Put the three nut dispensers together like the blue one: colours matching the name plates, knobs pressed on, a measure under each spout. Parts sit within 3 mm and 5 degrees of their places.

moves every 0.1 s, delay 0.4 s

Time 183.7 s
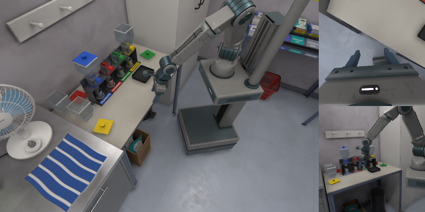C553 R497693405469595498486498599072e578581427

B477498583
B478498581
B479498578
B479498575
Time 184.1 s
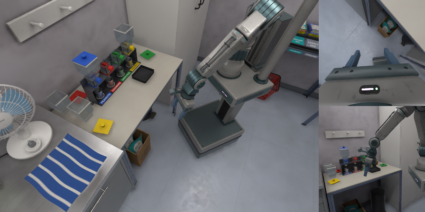C553 R528693379471595490461498592072e601581420

B480498572
R499500500 B481498568
B483498563
B484498557
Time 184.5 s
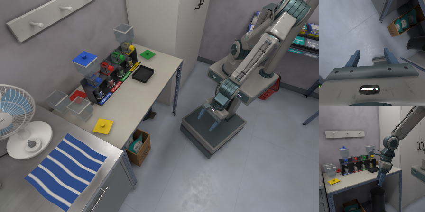C553 R563693362474595483441498580072e624581420

R499500501 B486498552
B487499546
B489499540
R499500500 B490499534
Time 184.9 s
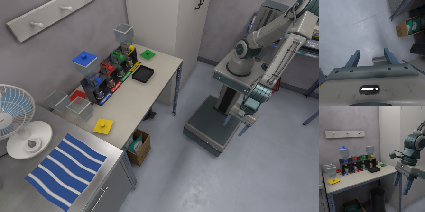C553 R595693355478595478426498567072e644581424

B493499529
B495499522
B497499515
R498500500500501500500
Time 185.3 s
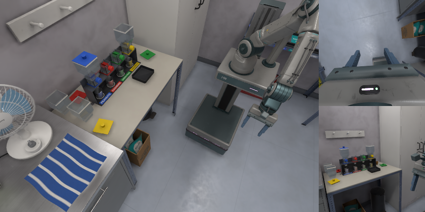C553 R616693354481595476417498556072e656581429

B502499503
B510499501
B521499501
B531499503
